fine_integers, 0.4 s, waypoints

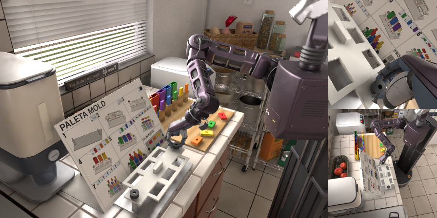R 435 -18 78, -1 1 -100, 99 -11 -1, 20, tips 11 22 105, 20 55 105, 6 54 105, -8 33 51, -17 33 46. Base. Camera 473 739 643, 2 -88 -48, -100 -4 3
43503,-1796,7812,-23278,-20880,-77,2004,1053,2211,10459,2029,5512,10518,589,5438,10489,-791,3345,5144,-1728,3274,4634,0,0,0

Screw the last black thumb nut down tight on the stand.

43508,-1866,7765,-30020,-9180,-87,514,1622,4514,9655,1842,4393,10160,522,4504,10115,-789,3340,4878,-1749,3376,4375,4,6,1
